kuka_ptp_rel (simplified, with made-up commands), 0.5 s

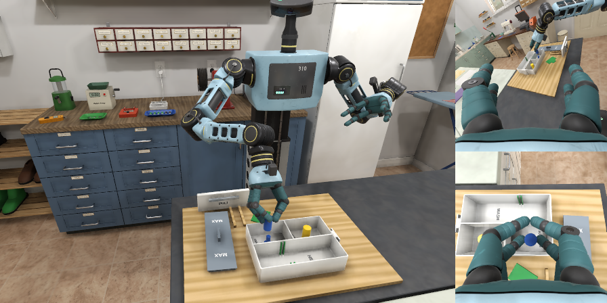R joints 43 40 -42 94 -147 71 -53, 640 -247 117, 64 -1 -77, -1 -100 1, 0, tips 19 -10 128, 19 6 127, -19 16 130, -19 -17 131. L joints -15 39 21 144 -88 60 -144, 399 147 284, 51 -82 -25, -83 -40 -39, 112, tips 19 66 131, 19 -66 131, -19 -66 131, -19 66 131. Torso joints 791. Base. Camera 1139 -446 571, -88 16 -45, 18 98 0

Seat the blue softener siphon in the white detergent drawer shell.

R: PTP_REL {A1 0.09, A2 -0.12, A3 -0.06, A4 -0.27, A5 -0.01, A6 -0.11, A7 -0.08}
R: GRIP(0.2)
L: PTP_REL {A1 0.04, A2 0.02, A3 -0.05, A4 -0.04, A5 -0.01, A6 -0.01, A7 0.01}
